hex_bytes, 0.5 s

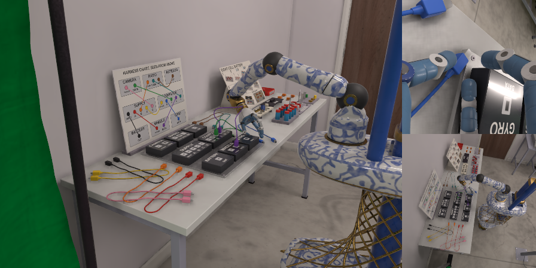R 274 537 1460, 43 57 -70, -59 -41 -70, 30, tips 0 -23 147, 20 12 146, -20 11 147. Base. Camera 1375, 0 34 94, 100 0 0

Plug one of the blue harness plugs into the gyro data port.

7AA7D38A47F67FC806C748008008008008008007F280C802800800800
